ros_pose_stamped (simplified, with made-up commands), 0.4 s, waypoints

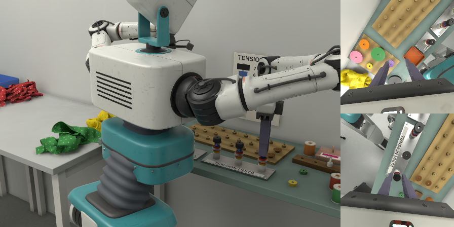R 339 -202 80, 0 0 -100, 87 49 0, 34. L 299 216 152, 0 -1 -100, -46 -89 1, 60. Base. Camera -616 -873 585, 62 72 -33, 76 -65 0
right_pose: {position: {x: 0.3390, y: -0.2015, z: 0.0799}, orientation: {x: -0.505, y: -0.863, z: -0.002, w: 0.001}}
right_gripper: {position: 0.0345}
left_pose: {position: {x: 0.2989, y: 0.2155, z: 0.1518}, orientation: {x: 0.972, y: -0.236, z: 0.000, w: 0.003}}
left_gripper: {position: 0.0597}
base: {forward: 0.0000, left: 0.0000, turn_left: 0.000}

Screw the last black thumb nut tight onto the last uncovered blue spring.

right_pose: {position: {x: 0.3385, y: -0.2015, z: 0.0792}, orientation: {x: -0.047, y: -0.999, z: -0.002, w: -0.001}}
left_pose: {position: {x: 0.2990, y: 0.2155, z: 0.1517}, orientation: {x: 0.972, y: -0.236, z: 0.000, w: 0.003}}
base: {forward: -0.0001, left: 0.0000, turn_left: 0.000}
